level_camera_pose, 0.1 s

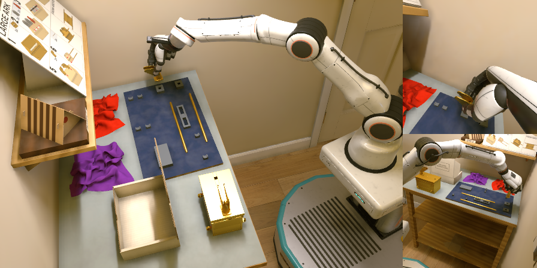R -251 992 1217, -36 93 -10, -27 -1 96, 18, tips 21 48 176, 34 87 178, 9 87 177, -15 60 80, -31 59 72. Camera 1136, -5 76 65, 100 6 0
R437748554464593490473499596018t500500500i500500500m500500500r500500500l500500500

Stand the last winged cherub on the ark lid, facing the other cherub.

R441739547465593487464499593003t501509498i499495499m500496498r500501499l501500500
